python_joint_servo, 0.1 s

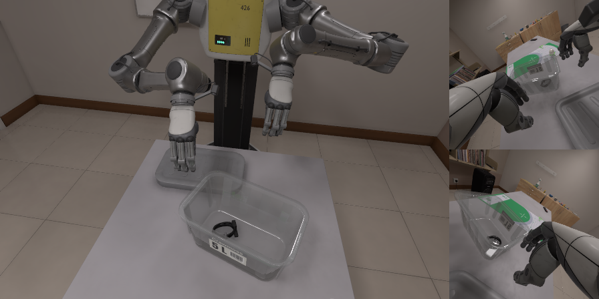R joints 56 29 -52 99 27 -80 65, 734 -36 171, 10 11 -99, 99 8 11, 54, tips 13 16 134, 25 86 135, 6 86 135, -11 86 132. L joints 62 60 -49 118 -131 83 -106, 602 165 216, 10 -10 -99, -99 -10 -9, 33, tips 15 -26 134, 25 -75 135, 6 -75 135, -11 -76 131. Torso joints 682. Camera 1261 119 652, -77 -9 -63, -15 99 3
right.servo_j([0.978, 0.507, -0.904, 1.720, 0.477, -1.388, 1.127])
right.gripper.move(0.054)
right.move_thumb(0.013, 0.016, 0.134)
right.move_index(0.025, 0.086, 0.135)
right.move_middle(0.006, 0.086, 0.135)
right.move_ring(-0.011, 0.086, 0.132)
left.servo_j([1.079, 1.045, -0.860, 2.058, -2.291, 1.452, -1.850])
left.gripper.move(0.033)
left.move_thumb(0.015, -0.026, 0.134)
left.move_index(0.025, -0.075, 0.135)
left.move_middle(0.006, -0.075, 0.135)
left.move_ring(-0.011, -0.076, 0.131)
torso.move(0.682)

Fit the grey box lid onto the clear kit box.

right.servo_j([0.861, 0.579, -0.889, 1.861, 0.412, -1.420, 1.191])
left.servo_j([1.010, 1.010, -0.876, 2.082, -2.393, 1.437, -1.792])
left.gripper.move(0.032)
left.move_thumb(0.014, -0.026, 0.134)
left.move_middle(0.007, -0.075, 0.135)
